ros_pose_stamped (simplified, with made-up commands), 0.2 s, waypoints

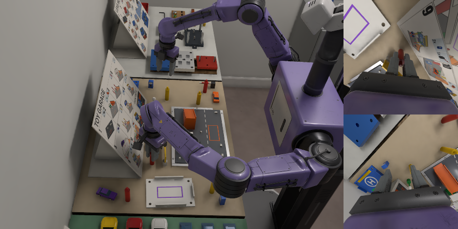R 540 -340 123, 0 0 -100, -88 48 0, 52. L 574 82 48, 0 1 -100, 73 -69 -1, 17. Base. Camera 549 908 1058, -3 -72 -69, -100 -1 6
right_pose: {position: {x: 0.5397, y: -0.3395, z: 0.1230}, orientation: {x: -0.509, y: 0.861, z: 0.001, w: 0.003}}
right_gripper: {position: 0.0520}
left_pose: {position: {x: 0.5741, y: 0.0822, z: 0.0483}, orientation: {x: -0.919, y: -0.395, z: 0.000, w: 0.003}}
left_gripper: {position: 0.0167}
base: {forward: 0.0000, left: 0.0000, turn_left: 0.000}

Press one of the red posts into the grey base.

right_pose: {position: {x: 0.5395, y: -0.3395, z: 0.1230}, orientation: {x: -0.509, y: 0.861, z: 0.001, w: 0.003}}
left_pose: {position: {x: 0.5739, y: 0.0822, z: 0.0481}, orientation: {x: -0.919, y: -0.395, z: -0.001, w: 0.003}}
left_gripper: {position: 0.0000}
base: {forward: -0.0001, left: 0.0000, turn_left: 0.000}
